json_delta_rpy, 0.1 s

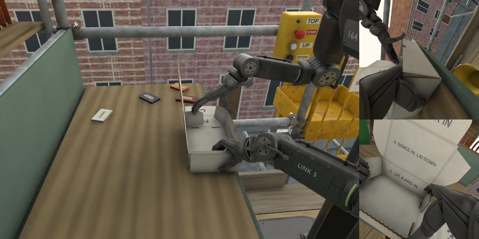R 400 -217 79, 3 26 -97, 100 -6 2, 81, tips 13 -31 89, 18 110 89, 3 111 91, -11 111 87, -26 105 70. L 421 -23 37, 53 -5 -85, -2 100 -7, 14, tips 8 -23 104, 17 -49 105, 4 -50 105, -11 -51 102, -24 -48 92. Base. Camera 605 507 559, -10 -83 -56, -99 11 1

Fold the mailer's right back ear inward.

{"right": {"position": {"x": -1.0, "y": 0.6, "z": -0.7}, "rotation": {"roll": 0.1, "pitch": 1.1, "yaw": 0.0}}, "left": {"position": {"x": -0.2, "y": -0.8, "z": 1.8}, "grip": 0.00, "thumb": {"thumb_x": -2.4, "thumb_y": 5.5, "thumb_z": 1.2}, "index": {"index_x": 0.1, "index_y": -2.3, "index_z": 0.7}}}
